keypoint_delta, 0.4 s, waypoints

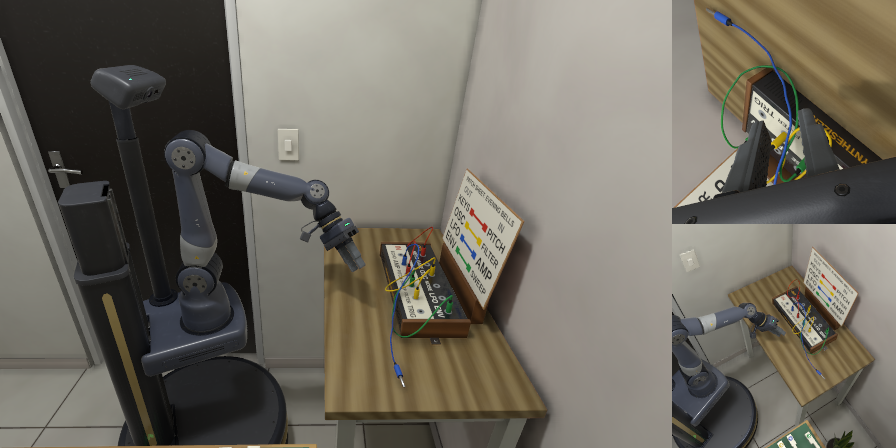R 74 553 834, 54 72 -44, -47 69 55, 27. Base. Camera 696, 1 46 89, 100 -3 0

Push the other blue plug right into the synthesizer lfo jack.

R525499445442522473493505501 B500500500
